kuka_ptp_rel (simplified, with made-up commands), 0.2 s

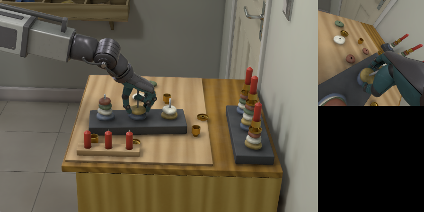R joints 10 79 94 22 -49 -41, 697 -51 875, -3 -2 -100, 94 34 -3, 42, tips 15 18 122, 23 75 123, 7 73 124, -8 28 65, -17 31 57. Torso joints 692. Base. Camera 572 -1483 1667, 12 87 -48, 99 -12 3

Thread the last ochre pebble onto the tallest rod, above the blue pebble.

PTP_REL {A1 0.04, A2 0.07, A3 -0.1, A4 0.00, A5 -0.08, A6 -0.02}
GRIP(26.7)
SET_thumb({thumb_x 0.3, thumb_y -3.2, thumb_z 1.9})
SET_middle({middle_x 0.2, middle_y 2.9, middle_z 1.3})
